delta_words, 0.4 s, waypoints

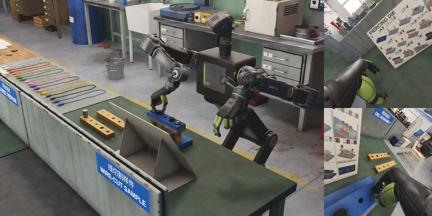R -37 793 1752, -1 100 -2, -95 -1 31, 11, tips 14 28 124, 16 64 125, 6 45 63, -10 43 56, -22 42 51. L 239 730 1406, 0 100 0, 77 0 63, 68, tips 15 -5 124, 24 -88 126, 6 -89 125, -10 -40 66, -21 -39 59. Base. Camera 939, -1 41 91, 100 3 0

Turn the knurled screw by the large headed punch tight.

R left 2 up 1 tipaway 1 ccw 3 close 11t501501500i500500500m500500500r500499501l500500500 L right 0 tipaway 0 close 1t500501500i500499500m500500500r500500500l500500500 B500500500
